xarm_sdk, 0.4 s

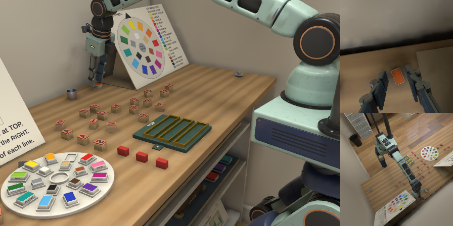R 791 84 37, 32 -2 -95, 28 -95 12, 36. Base. Camera -229 817 435, 61 -69 -40, -75 -66 0
arm.set_servo_cartesian([790.6, 84.2, 36.7, 172.9, -17.0, 18.8])
arm.set_gripper_position(223)
base.move(0.0, 0.0, 0.0)

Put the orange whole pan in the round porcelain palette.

arm.set_servo_cartesian([790.7, 83.8, 27.3, 172.8, -17.2, 18.8])
base.move(-0.1, -0.2, 0.0)
